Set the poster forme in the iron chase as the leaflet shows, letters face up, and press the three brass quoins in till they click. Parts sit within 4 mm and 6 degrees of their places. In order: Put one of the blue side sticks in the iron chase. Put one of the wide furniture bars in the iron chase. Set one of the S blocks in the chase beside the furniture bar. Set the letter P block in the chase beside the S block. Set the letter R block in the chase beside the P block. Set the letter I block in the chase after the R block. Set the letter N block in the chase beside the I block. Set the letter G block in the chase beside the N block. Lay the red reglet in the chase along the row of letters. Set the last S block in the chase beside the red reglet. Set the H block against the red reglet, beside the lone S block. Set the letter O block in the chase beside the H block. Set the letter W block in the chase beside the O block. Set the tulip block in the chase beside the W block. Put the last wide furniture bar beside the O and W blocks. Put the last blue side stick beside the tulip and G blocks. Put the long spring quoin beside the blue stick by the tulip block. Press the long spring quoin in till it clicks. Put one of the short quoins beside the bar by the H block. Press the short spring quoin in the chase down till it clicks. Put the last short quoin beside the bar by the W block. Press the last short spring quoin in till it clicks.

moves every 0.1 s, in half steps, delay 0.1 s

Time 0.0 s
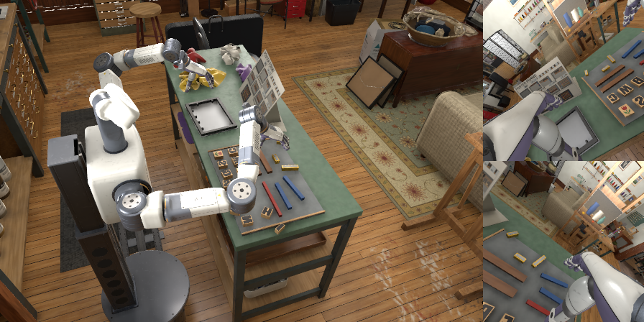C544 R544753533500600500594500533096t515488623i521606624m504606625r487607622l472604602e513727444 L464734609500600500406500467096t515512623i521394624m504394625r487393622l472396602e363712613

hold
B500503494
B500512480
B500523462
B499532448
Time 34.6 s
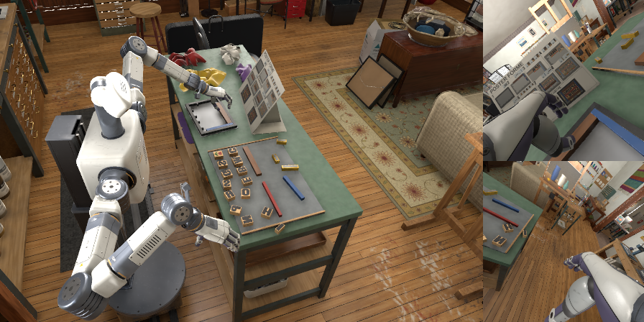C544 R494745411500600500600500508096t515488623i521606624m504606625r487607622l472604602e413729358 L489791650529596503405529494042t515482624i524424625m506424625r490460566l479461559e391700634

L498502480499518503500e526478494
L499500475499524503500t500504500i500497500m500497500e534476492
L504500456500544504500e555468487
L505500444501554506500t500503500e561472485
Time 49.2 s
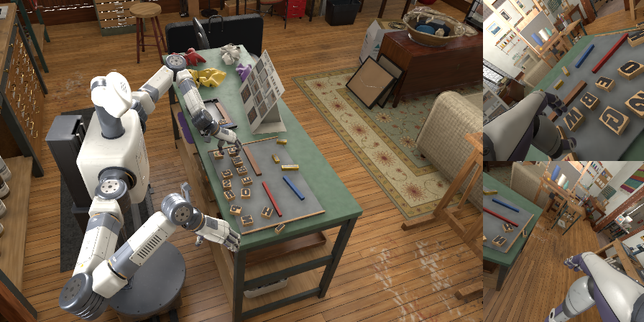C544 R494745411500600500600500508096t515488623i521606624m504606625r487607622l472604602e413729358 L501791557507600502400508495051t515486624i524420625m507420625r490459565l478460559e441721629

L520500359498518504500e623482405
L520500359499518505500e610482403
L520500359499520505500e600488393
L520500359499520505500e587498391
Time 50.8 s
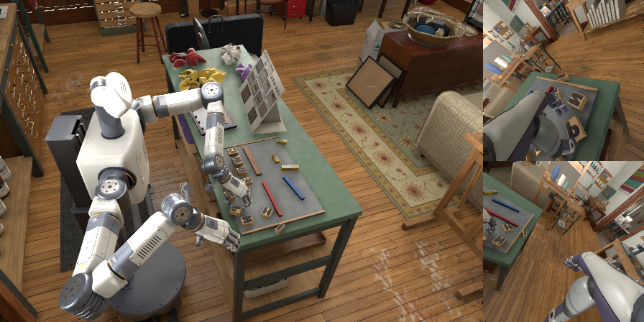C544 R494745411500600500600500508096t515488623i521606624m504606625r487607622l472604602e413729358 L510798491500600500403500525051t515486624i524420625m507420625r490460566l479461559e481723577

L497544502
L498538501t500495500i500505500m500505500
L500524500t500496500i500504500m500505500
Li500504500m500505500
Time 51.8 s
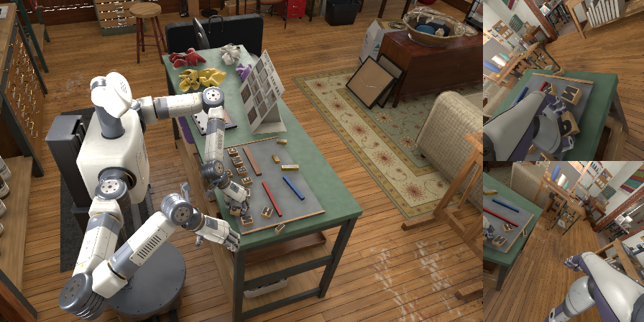C544 R494745411500600500600500508096t515488623i521606624m504606625r487607622l472604602e413729358 L509805491500600500403500525038t515479624i524427625m506427625r490460563l479461557e482728576

Lr500500497
Lr500500497l500500498
Lr500499497l500500498
L498486501
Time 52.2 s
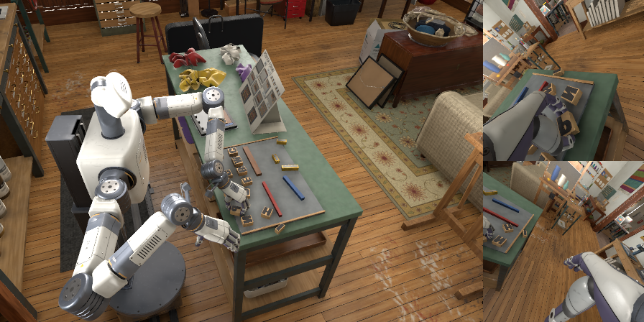C544 R494745411500600500600500508096t515488623i521606624m504606625r487607622l472604602e413729358 L509805491500600500403500525038t515480624i523427625m507427625r490460560l479460554e482728576

L498460501
L498436517500488500500t501483496r500499498l500499498
L493426548500466500500
L487442577499446503500
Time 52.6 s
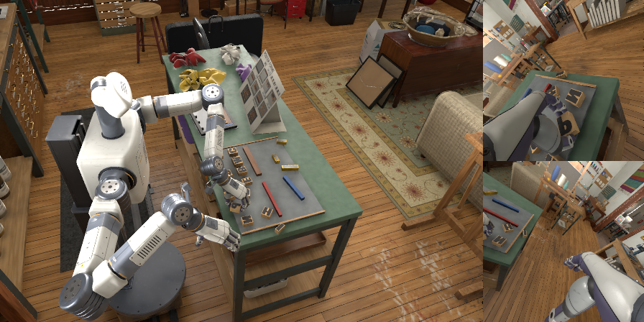C544 R494745411500600500600500508096t515488623i521606624m504606625r487607622l472604602e413729358 L509796493500600500402500519038t515480624i523427625m507427625r490459557l479460552e480722579

L484470595499434503500r499499499l500499499
L483490607499426503500
L484498609502424503500
L483500610500424504500e481498543
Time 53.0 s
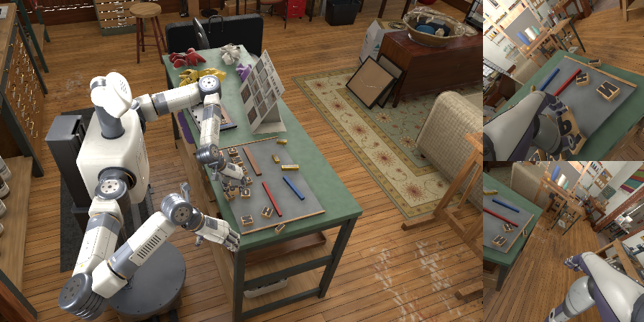C544 R494745411500600500600500508096t515488623i521606624m504606625r487607622l472604602e413729358 L506790513499600499404498473037t515479624i523427626m507427625r490458556l478458551e477720588

L482502608499424503500e479500544
L482502608499424503500
L483502610501424502500e474492543
L483502610499424503500e470478543
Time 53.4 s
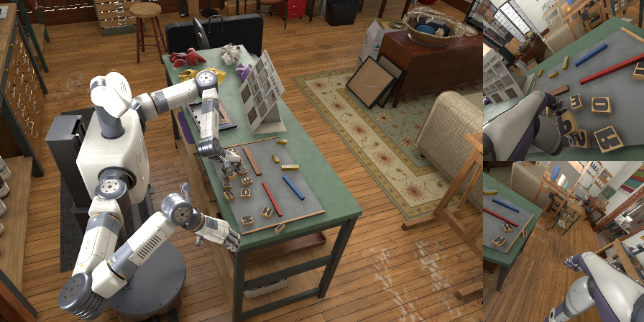C544 R494745411500600500600500508096t515488623i521606624m504606625r487607622l472604602e413729358 L502790534498600497430496429037t515479624i524427626m507427625r490458556l478458551e472719598

L483500610499424503500e466466541
L483500610499422503500e461474548
L482500608499424503500
L482502608498424501500
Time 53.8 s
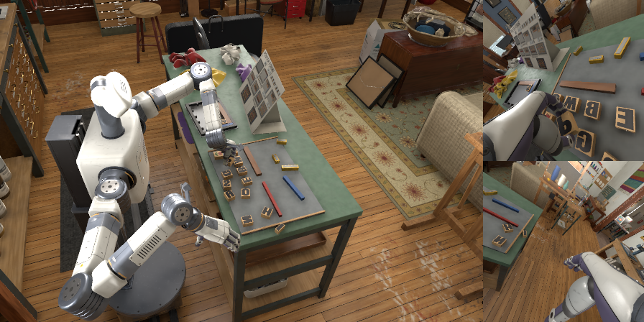C544 R494745411500600500600500508096t515488623i521606624m504606625r487607622l472604602e413729358 L499790556499600495476495403037t515479624i524427626m507427625r490458556l478458551e464715608

L484502609498426501500
L482502608498426501500
L481500606498426501500
L481500606500426500500e441510550
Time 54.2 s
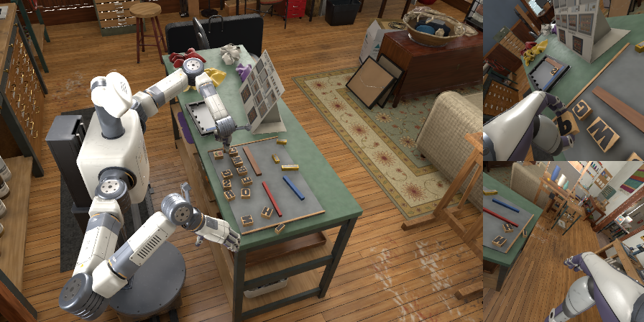C544 R494745411500600500600500508096t515488623i521606624m504606625r487607622l472604602e413729358 L495791578502600493528493404037t515479624i524427626m507427625r490458556l478458551e453718620

L481500606500426500500e441510546
L482500608499424498500e441510541
L482500608499424498500
L482500608499424498500
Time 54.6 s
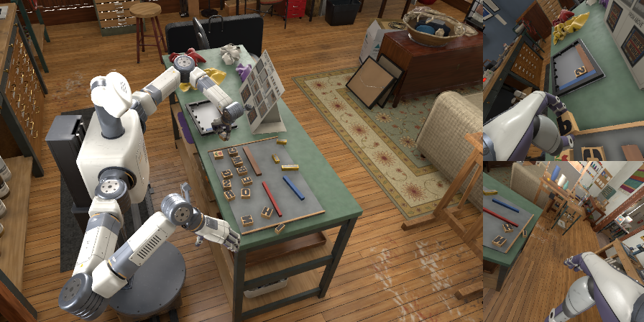C544 R494745411500600500600500508096t515488623i521606624m504606625r487607622l472604602e413729358 L492791599506600494572491431037t515479624i524427626m507427625r490458556l478458551e441721629

L482500605499426498500
L482500605499426498500
L482500605501426497500
L481500603501426497500
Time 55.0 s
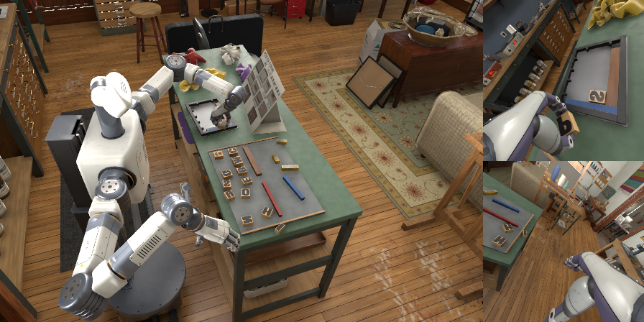C544 R494745411500600500600500508096t515488623i521606624m504606625r487607622l472604602e413729358 L488790621510599497597490477037t515479624i524427626m507427625r490458556l478458551e431724634

L481500603501426497500
L483504598502432499500e481504507
L486512587502440499500
L491524561502456499500
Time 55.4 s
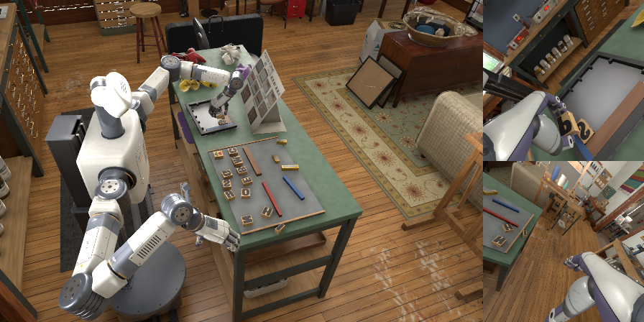C544 R494745411500600500600500508096t515488623i521606624m504606625r487607622l472604602e413729358 L484791642511599503596489526037t515479624i524427626m507427625r490458556l478458551e427726635

L495534531502478499500
L499532510502494499500
hold
hold
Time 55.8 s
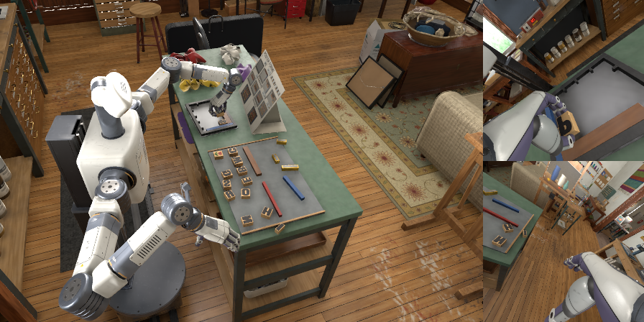C544 R494745411500600500600500508096t515488623i521606624m504606625r487607622l472604602e413729358 L484797648511599505591488540037t515479624i524427626m507427625r490458556l478458551e427728635

hold
L500500500
L500502500501500497500
L496510498505500488500
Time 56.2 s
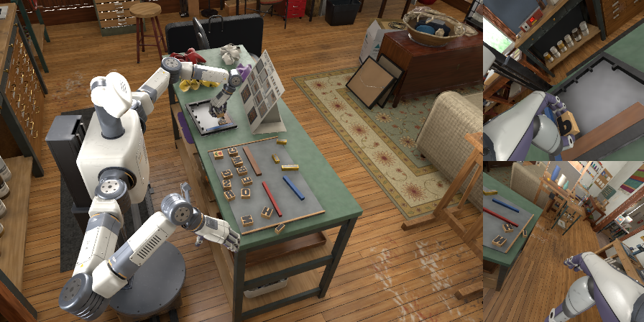C544 R494745411500600500600500508096t515488623i521606624m504606625r487607622l472604602e413729358 L484797648512599505591487540037t515479624i524427626m507427625r490458556l478458551e427728636

L494518497509500479500
L492528498507500484500
L497534499
L505530497
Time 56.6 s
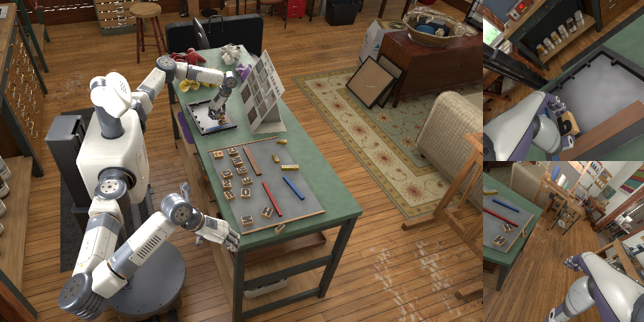C544 R494745411500600500600500508096t515488623i521606624m504606625r487607622l472604602e413729358 L483802647521597509589477539037t515479624i524427626m507427625r490458556l478458551e421729637

L511518496t501488498i500506499m499507499r500499500
L507508496t500496500i500502500m500502500
L502502499501498497500t500501500i500499500m500499500r500501500
L498500501503500494500t500503500i500497500m500497500r500501500
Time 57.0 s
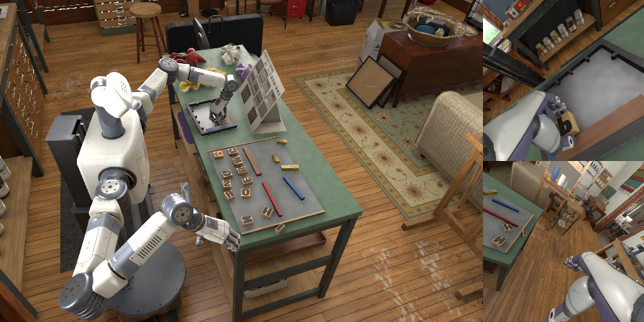C544 R494745411500600500600500508096t515488623i521606624m504606625r487607622l472604602e413729358 L484805647521597510589477540040t515481625i524426626m507426626r490458556l478458551e423730637

L498498501504500491500t500504500i500496500m500496500
L500498500502500492500t500503500
L505498501r500500501l500500501
Lr500500503l500501503
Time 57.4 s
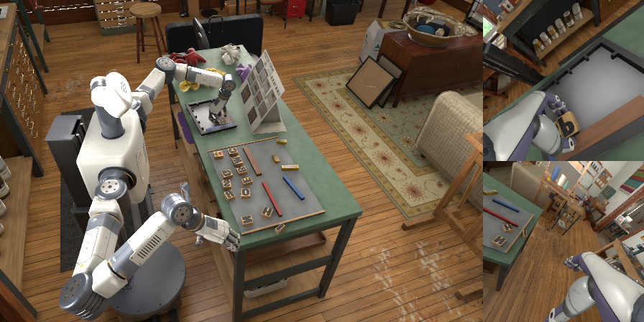C544 R494745411500600500600500508096t515488623i521606624m504606625r487607622l472604602e413729358 L485804647526596511587472539047t515484625i524423626m507422626r490458556l478458551e420730638

Lm500500499r500501504
L500502500r500501502l501502505
Lt500499500r500502503
Lr500502503l501501504
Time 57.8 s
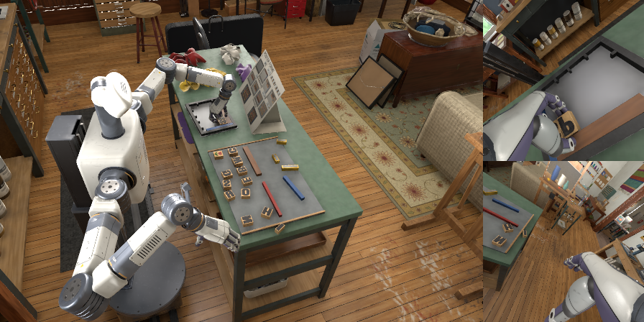C544 R494745411500600500600500508096t515488623i521606624m504606625r487607622l472604602e413729358 L485805647526596511588472539047t515484625i524423626m506423625r490460560l478461556e420730638

L500484500r500501503l500500502
L500458500r500500502l500500502
L502438487500514500500t500501500r500500502
L503434466499536503500
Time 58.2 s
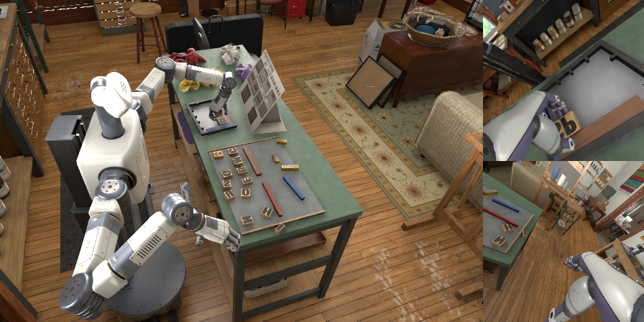C544 R494745411500600500600500508096t515488623i521606624m504606625r487607622l472604602e413729358 L485798647526596510589472537047t515484625i524423626m506422625r490461564l478461559e419728638

L506450443500556504500i500499500m500499500r500499502l501500501e503482498
L511474431500568504500e511480496
L512494428500572504500t500501500i500499500m500499500
L511500427500574504500i500499500m500499500
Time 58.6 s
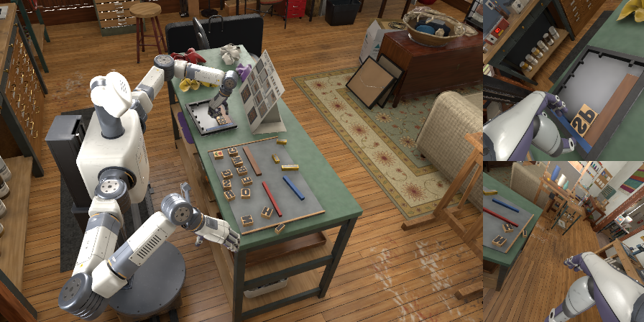C544 R494745411500600500600500508096t515488623i521606624m504606625r487607622l472604602e413729358 L487791633526597499596474495048t515485625i524422626m507422625r490460566l479461560e421725637

L511500427501574506500t500501500i500499500m500499500
L512500426501574506500
L512500426500574504500t500501500i500499500m500499500
L512500426502574503500
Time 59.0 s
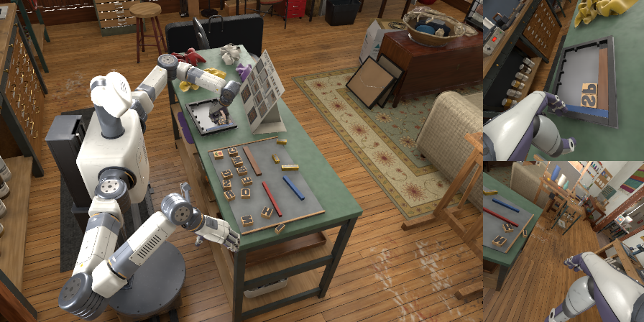C544 R494745411500600500600500508096t515488623i521606624m504606625r487607622l472604602e413729358 L489791618519597488582478447050t515486625i524421626m507421625r490460566l479461560e426724636

L511500424504576502500
L511500424504574502500e533484485
L511500424504574502500
L512498426504572502500
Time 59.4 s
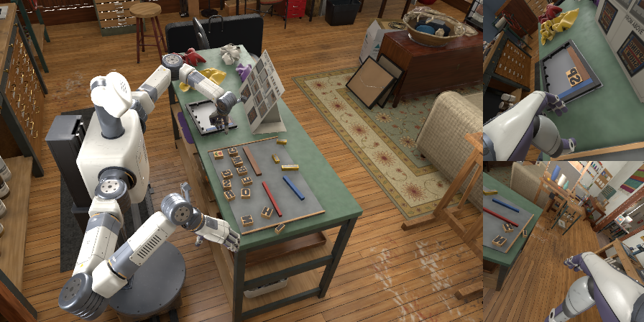C544 R494745411500600500600500508096t515488623i521606624m504606625r487607622l472604602e413729358 L491791603509598483544481412051t515486625i524420626m507420625r490460566l479461560e432721633

L513500423504574502500
L513500423503574501500
L513500423504574500500
L512498421504574500500e533484481
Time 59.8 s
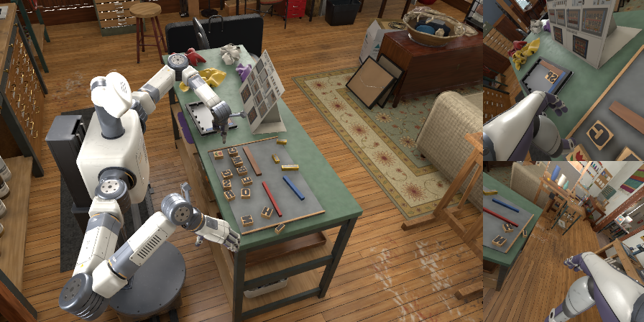C544 R494745411500600500600500508096t515488623i521606624m504606625r487607622l472604602e413729358 L493791587499599484494484401051t515486625i524420626m507420625r490460566l479461560e439720629

L510500422503574498500e530484480
L510500422503574498500e528486481
L510500425503574498500e525492483
L511500424503574498500e525492483
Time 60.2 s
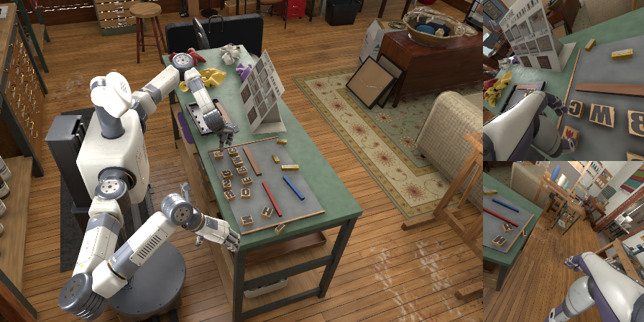C544 R494745411500600500600500508096t515488623i521606624m504606625r487607622l472604602e413729358 L495791571493599490446488417051t515486625i524420626m507420625r490460566l479461560e445717625

L510500422502574496500e524492481
L509500421502574496500
L510500422501574495500
L510500422500574496500
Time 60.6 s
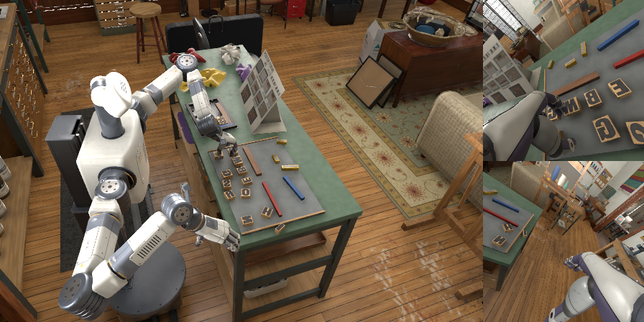C544 R494745411500600500600500508096t515488623i521606624m504606625r487607622l472604602e413729358 L497791556492600496411491455051t515486625i524420626m507420625r490460566l479461560e451716621

L509500423500574496500
L509498423500574496500e515492486
L509500423499574494500e516492484
L511498424497574495500
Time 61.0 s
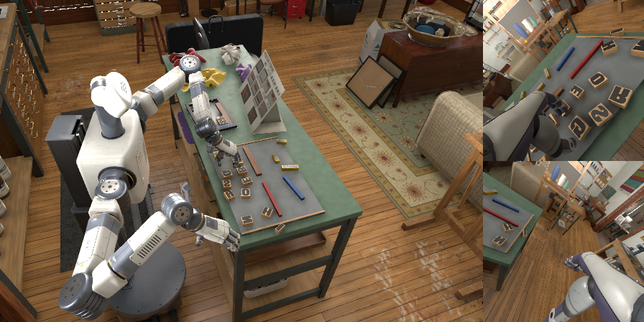C544 R494745411500600500600500508096t515488623i521606624m504606625r487607622l472604602e413729358 L499791540494600501400494506051t515486625i524420626m507420625r490460566l479461560e454715618

L510500425497574495500
L511500424497574495500
L510500425495574496500
L511498424496574498500
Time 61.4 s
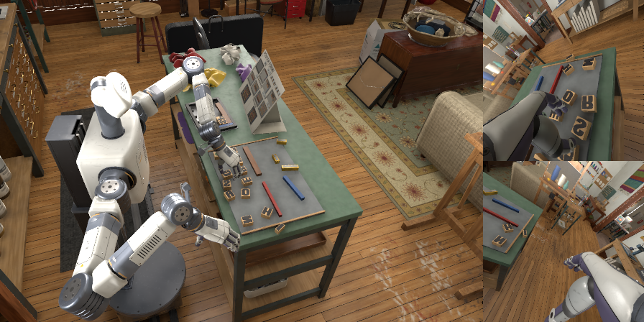C544 R494745411500600500600500508096t515488623i521606624m504606625r487607622l472604602e413729358 L500791525498600502417497555051t515486625i524420626m507420625r490460566l479461560e459714613

L510502429496568498500e533484458
L510506438496560498500e532486456
L508518454495544499500e527498466
L505530476496524500500
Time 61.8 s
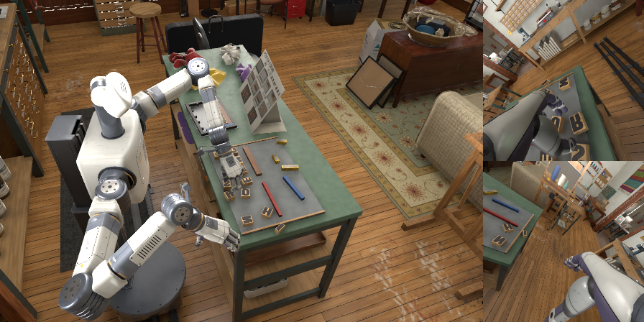C544 R494745411500600500600500508096t515488623i521606624m504606625r487607622l472604602e413729358 L502793512500600501446499584051t515486625i524420626m507420625r490460566l479461560e465712605

L500530493497508499500
L500518500
hold
L500500500500500500500
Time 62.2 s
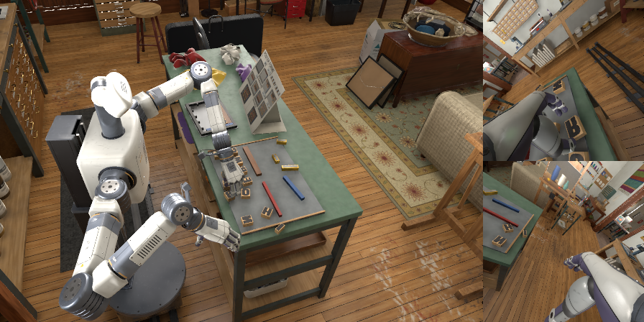C544 R494745411500600500600500508096t515488623i521606624m504606625r487607622l472604602e413729358 L502797511500600500450500586051t515486625i524420626m507420625r490460566l479461560e467714604

hold
hold
hold
L500514500
L497528499t500495500i500505500m500505500
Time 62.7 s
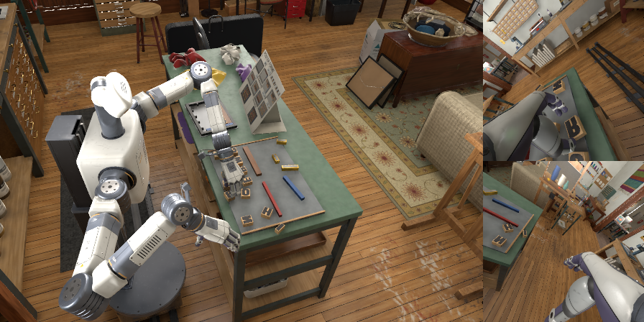C544 R494745411500600500600500508096t515488623i521606624m504606625r487607622l472604602e413729358 L502797511500600500450500586051t515486625i524420626m507420625r490460566l479461560e467715604

L497536499
L498530501t500495500i500506500m500505500
L500518500t500495500i500506500m500505500
L500506500i500506500m500505500
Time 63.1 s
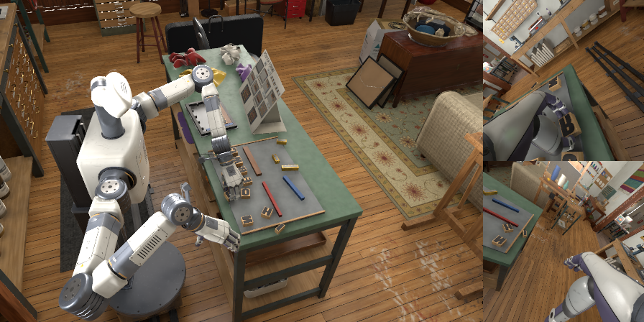C544 R494745411500600500600500508096t515488623i521606624m504606625r487607622l472604602e413729358 L502803511500600500450500586040t515481625i524427626m507426625r490460566l479461560e468719603

Lt500499500i500502500m499500500
Lt501492498i499504499m500502499r500500499l500500499
Lt502485497i499506498m500505498r500500497l500500497
Lt502481496i499509498m500507498
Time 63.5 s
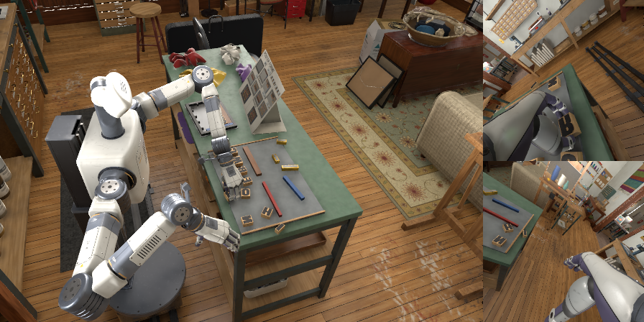C544 R494745411500600500600500508096t515488623i521606624m504606625r487607622l472604602e413729358 L502803511500600500450500586038t515480624i524427626m506427625r490460565l479461558e468719603

Lr500500497l501500497
Li499510498m500508498r500500497l501499498
Ll501499498
Lr500500497l500500498
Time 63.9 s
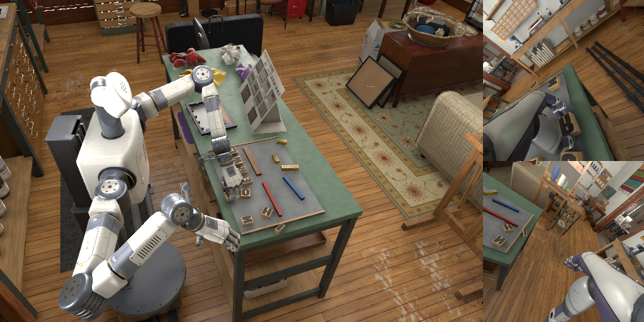C544 R494745411500600500600500508096t515488623i521606624m504606625r487607622l472604602e413729358 L502803511500600500450500586038t515480624i524428626m507427625r490460561l479460555e468719603

hold
L500486500r500499497l500500498
L500458500
L499438514500488500500
L494436541501464502500t501482496m499508498r500499499l500499499
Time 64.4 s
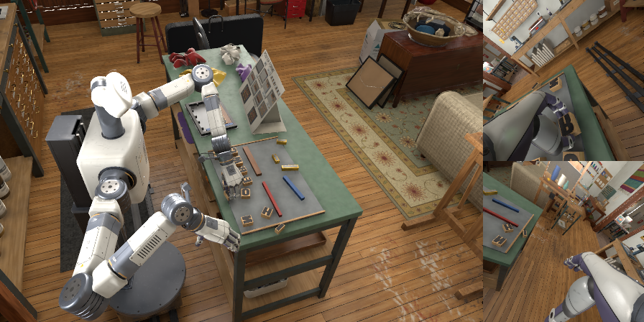C544 R495745411500600500600500508096t515488623i521606624m504606625r487607622l472604602e413729358 L502798511500600500449500586038t515480624i524428626m507427625r490459558l479460553e466715605

L489454564501442502500
L489476576501430502500e454498552
L489496580501428502500r499499499l500499499
L489502580501426502500
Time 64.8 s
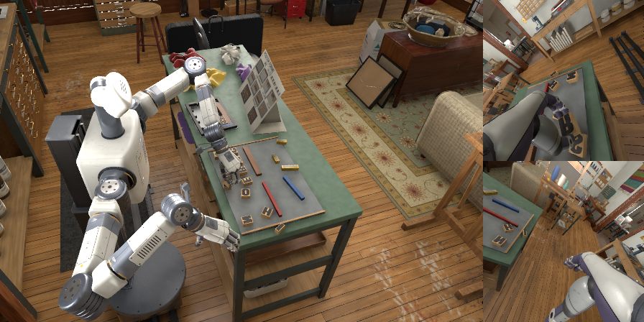C544 R494745411500600500600500508096t515488623i521606624m504606625r487607622l472604602e413729358 L500790524499600500419499559037t515480624i524428626m506427625r490459557l478459552e457714615

L488502579501426502500
L489500580504426502500
L487502581502426503500e480502514
L487502581502424503500
